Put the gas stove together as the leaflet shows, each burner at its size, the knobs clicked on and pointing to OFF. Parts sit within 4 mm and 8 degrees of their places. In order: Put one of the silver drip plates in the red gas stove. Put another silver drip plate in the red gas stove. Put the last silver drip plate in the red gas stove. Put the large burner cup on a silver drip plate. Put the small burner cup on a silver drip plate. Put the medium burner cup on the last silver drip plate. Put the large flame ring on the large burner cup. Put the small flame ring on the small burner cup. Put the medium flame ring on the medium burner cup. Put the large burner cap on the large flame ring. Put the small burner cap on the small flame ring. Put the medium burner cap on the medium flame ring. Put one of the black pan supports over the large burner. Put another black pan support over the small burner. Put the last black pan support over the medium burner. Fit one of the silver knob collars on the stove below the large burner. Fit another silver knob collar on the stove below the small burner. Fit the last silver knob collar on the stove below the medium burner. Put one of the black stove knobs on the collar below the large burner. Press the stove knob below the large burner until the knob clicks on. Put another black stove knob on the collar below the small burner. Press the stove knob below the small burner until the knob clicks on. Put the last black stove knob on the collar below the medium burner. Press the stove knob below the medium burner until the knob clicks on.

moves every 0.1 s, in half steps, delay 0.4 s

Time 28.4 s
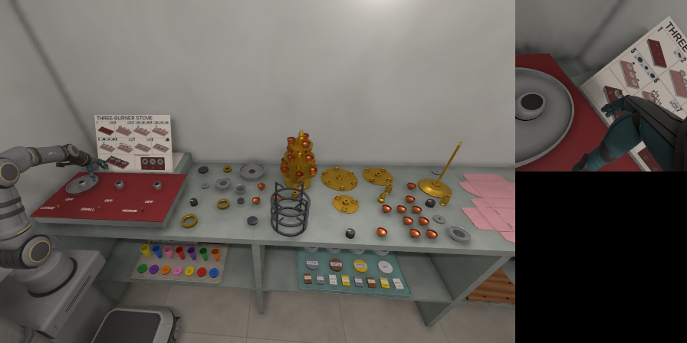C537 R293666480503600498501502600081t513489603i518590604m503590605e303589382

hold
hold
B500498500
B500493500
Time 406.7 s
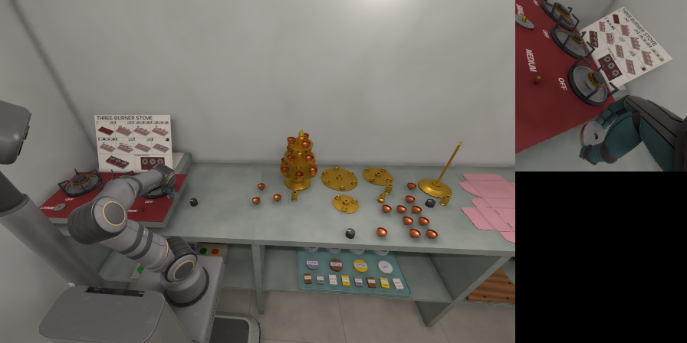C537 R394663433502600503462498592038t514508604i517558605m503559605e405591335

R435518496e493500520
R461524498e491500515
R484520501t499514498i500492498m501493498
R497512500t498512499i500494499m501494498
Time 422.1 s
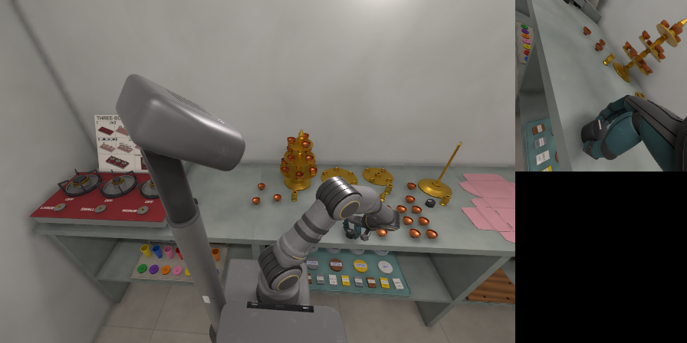C537 R585695399500600500458500591032t513515605i518561605m504560605e543598354

Rt501513498i500491499m500495499e493500520
Ri500491498e486502535
Re481504544
Re481506544
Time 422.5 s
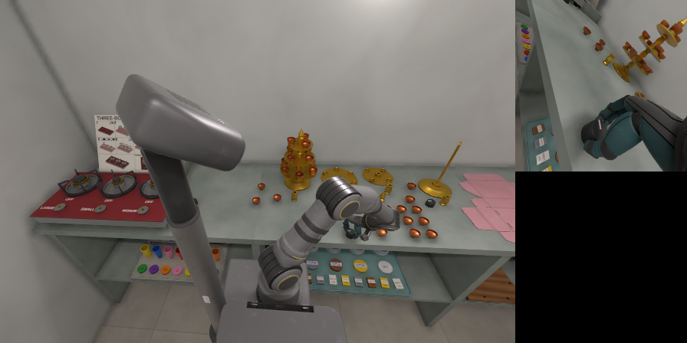C537 R585695399500600500458500591030t513517604i518560605m503560605e543598354

Re481506544
R499498502e482506539
R499486502e483500522
R498470503
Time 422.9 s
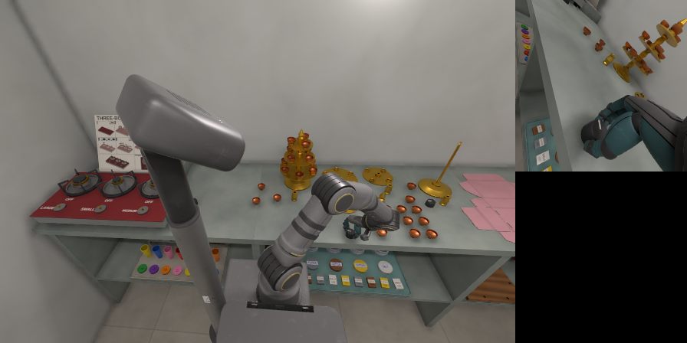C537 R585695399500600500458500591030t513517605i518559605m503559605e541599358

R492446504498502499500
R481430505498504499500
R466420512500510500500
R449422517500514500500t501514497i499492498
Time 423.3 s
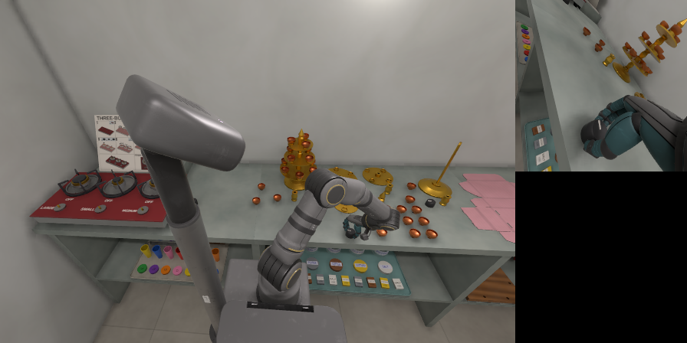C537 R585693399500600500458500591030t513517605i518559605m503559605e538600365

R433426522500518500500t502516496i499491497m500495498
R419432526500522500500t502518496i499489497m500494498
R406438531502526501500
R396444533502526501500
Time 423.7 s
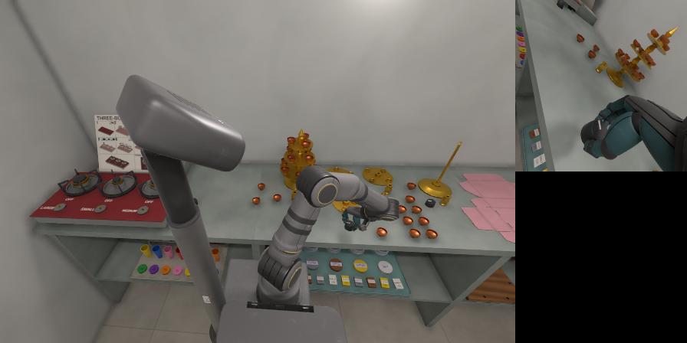C537 R581681400500600500462500592030t513517605i518559605m503559605e531594361

R389450536499526502500
R388456537499528502500
R387462539500528500500
R385466538502528501500
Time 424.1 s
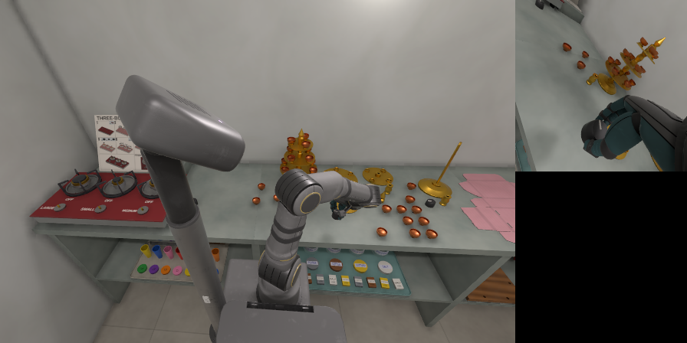C537 R566669405501600500475500597029t513517604i518559605m503558605e516587348

R385470538502528501500
R382472538500528503500
R382474538499528502500
R384474539500528503500
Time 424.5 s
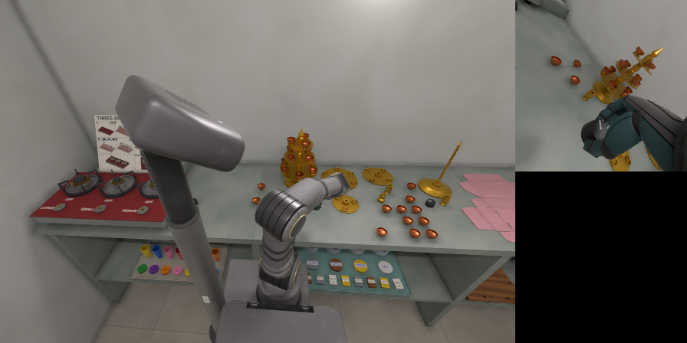C537 R545662411501600500492500600029t514517604i518559605m503558605e505586331

R384474539502528501500
R388476537502524501500
R398478535500518503500t500518495
R412482528500512503500
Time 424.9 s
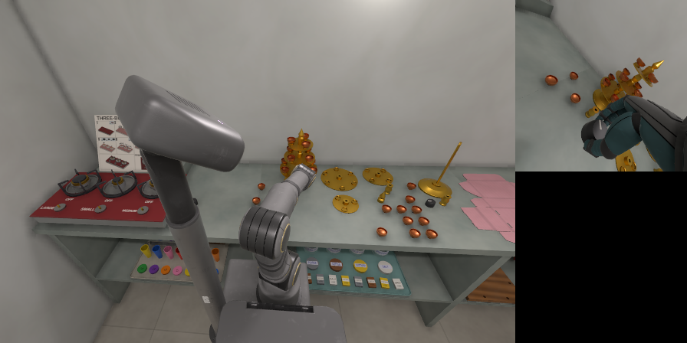C537 R524656418501600500509500600029t514517604i518559605m503558605e496588322

R434486523
R455490516
R474494510
R488496506
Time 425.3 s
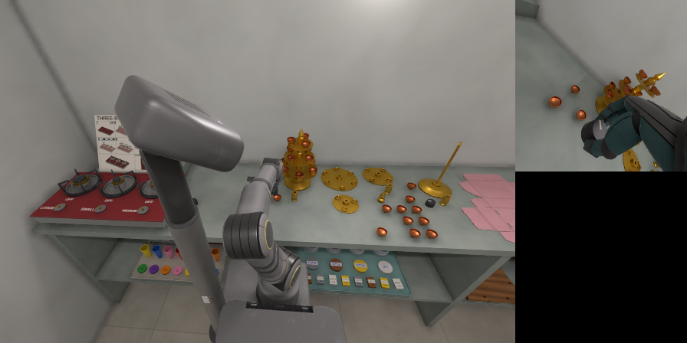C537 R505652424501600500523500597029t513517604i518559605m503559605e488590322

hold
hold
hold
hold
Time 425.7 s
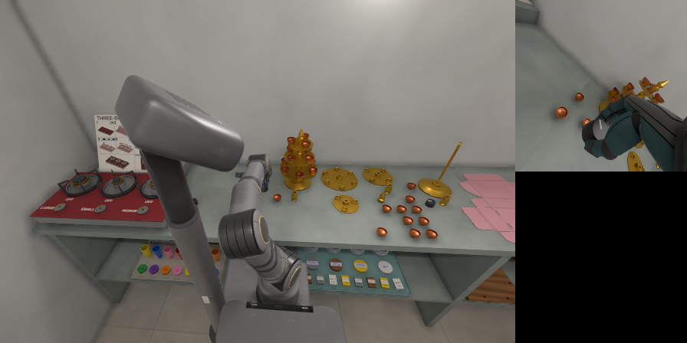C537 R497650426501600500525500597028t513518604i518559605m503559605e486591323

hold
R504500501
hold
R504500501
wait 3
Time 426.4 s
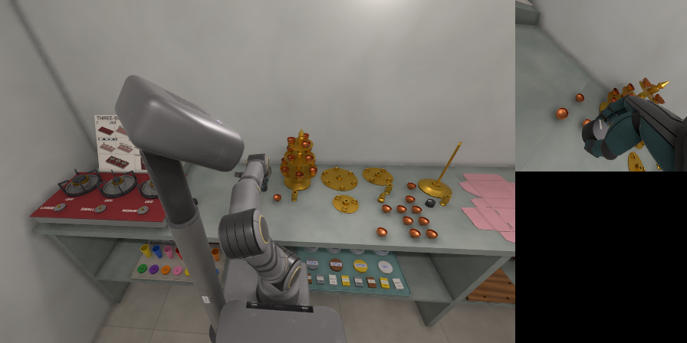C537 R496650426500600500525500597028t513518604i518559605m503559605e486590323

B500503500
B500508500
B500516500
B500524500
B500532500
